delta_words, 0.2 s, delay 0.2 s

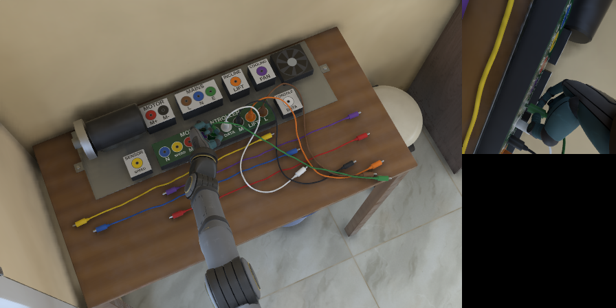R -50 1371 589, 59 43 68, -75 -1 66, 1, tips 15 29 89, 17 48 91, 5 38 53. Base. Camera 1424, -1 94 35, 100 1 0

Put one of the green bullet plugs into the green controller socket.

R right 3 down 14 near 1 tipaway 3 tipleft 3 close 1t506526481i505475478m500500500 B500500500
